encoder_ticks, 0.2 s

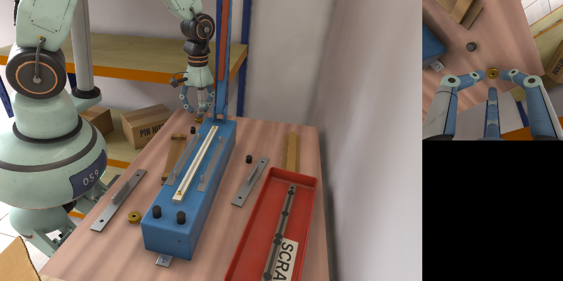R joints -43 15 124 -12 35 -69, 265 266 45, 0 0 -100, -52 85 0, 33, tips 0 -25 147, 21 12 146, -21 12 146. Torso joints 208. Base. Camera 570 -490 453, -28 79 -54, 94 33 1
1561,2220,3453,1909,2442,1261,33,0,-25,147,21,12,146,-21,12,146,208,0,0,2048

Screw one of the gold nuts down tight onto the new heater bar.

1562,2225,3456,1907,2434,1265,33,0,-25,146,21,13,146,-22,13,146,208,0,0,2048
